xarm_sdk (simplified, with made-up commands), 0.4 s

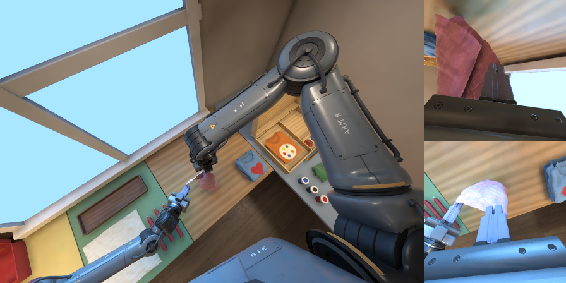R 365 -60 323, 0 0 -100, 1 -100 0, 2. L 335 68 167, 55 -54 -64, 71 70 2, 2. Base. Head -25 67. Camera 213 -24 965, 36 -17 -92, -42 -91 0
right.set_servo_cartesian([364.9, -59.8, 323.4, -179.9, -0.1, 0.4])
right.set_gripper_position(17)
left.set_servo_cartesian([334.7, 68.4, 166.7, 178.4, 50.2, 133.2])
left.set_gripper_position(17)
base.move(0.0, 0.0, 0.0)
head.move(-24.6, 66.6)

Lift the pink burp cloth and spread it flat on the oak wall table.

right.set_servo_cartesian([367.5, -73.7, 320.5, -179.9, -0.1, -3.8])
right.set_gripper_position(0)
left.set_servo_cartesian([332.7, 81.1, 195.8, 178.8, 39.3, 123.7])
left.set_gripper_position(0)
base.move(0.0, -0.1, 0.0)
